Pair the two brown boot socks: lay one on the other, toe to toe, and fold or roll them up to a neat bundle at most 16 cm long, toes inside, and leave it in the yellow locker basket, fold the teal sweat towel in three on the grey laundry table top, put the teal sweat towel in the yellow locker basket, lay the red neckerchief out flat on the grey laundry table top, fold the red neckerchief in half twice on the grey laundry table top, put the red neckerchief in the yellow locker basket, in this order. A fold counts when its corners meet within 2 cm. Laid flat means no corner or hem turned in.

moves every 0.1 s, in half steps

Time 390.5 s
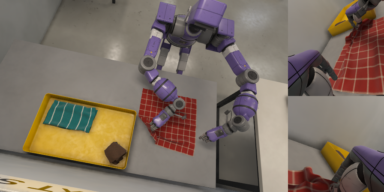C569 R540756291461586468433450445000t516538623i517553624m507545563r490543556e527714377 L618750282487599494590514542025t515481625i515425625m507456575r490460566e675706360

R473510478465500542500e525526496
R480510483472500532500
R487508488480500523500
R493504495490500512500
hold
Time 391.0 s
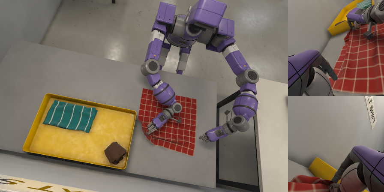C569 R535757287441564452450424459000t516538623i517553624m507545563r490543556e532720377 L619750282487599494590514542025t515481625i515425625m507456575r490460566e675706360

L500500500
hold
hold
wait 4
R504484500
R508468503
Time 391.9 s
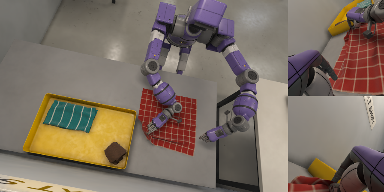C569 R535756287441564452450424459000t516538623i517553624m507545563r490543556e532719377 L619750282487599494590514542025t515481625i515425625m507456575r490460566e675706360

R511460504
R508462503
R505478502
hold
R500500500
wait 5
